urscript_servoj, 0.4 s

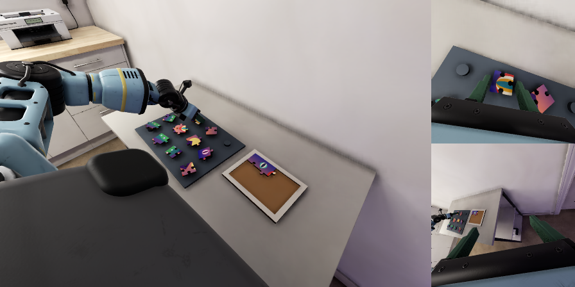R joints 42 65 43 131 106 -100 -147, 360 -377 356, 62 46 -63, 31 -89 -34, 110. L joints 118 79 -113 91 -106 33 25, 562 548 37, 60 2 -80, 4 -100 0, 54. Torso joints 412. Base. Head 44 45. Camera 169 57 501, 51 49 -71, 70 -72 0
servoj([0.7413, 1.1424, 0.7425, 2.2797, 1.8493, -1.7426, -2.5740]) # right
rq_move(0) # right
servoj([2.0584, 1.3828, -1.9778, 1.5946, -1.8460, 0.5841, 0.4362]) # left
rq_move(130) # left
set_torso([0.412])
set_base([0.000, 0.000, 0.0000])
set_head([0.7687, 0.7841])

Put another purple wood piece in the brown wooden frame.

servoj([2.0551, 1.3819, -1.9788, 1.5939, -1.8494, 0.5799, 0.4400]) # left
rq_move(163) # left
